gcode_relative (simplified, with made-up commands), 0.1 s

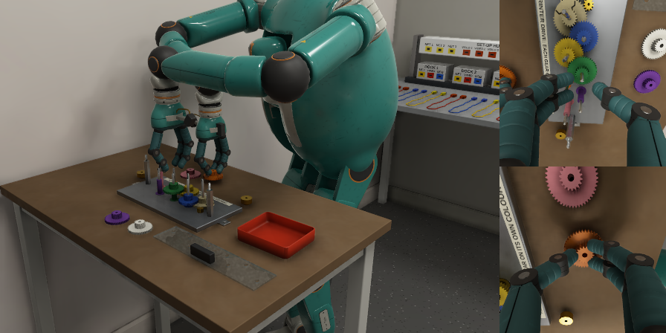R 338 58 38, -1 0 -100, -91 -41 1, 10, tips 0 -14 145, 12 13 147, -12 13 146. L 471 151 106, -1 0 -100, 91 41 -1, 21, tips 0 20 146, 12 -18 146, -12 -18 146. Base. Camera 741 1223 506, -38 -86 -35, -92 40 0

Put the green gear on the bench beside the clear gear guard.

T1 G91 G1 X-0.1 Y-0.1 Z-3.9 A0.0 B0.0 C0.0 S0.0
T2 G91 G1 X-0.3 Y-0.3 Z-9.7 A0.0 B0.0 C0.0 S21.7
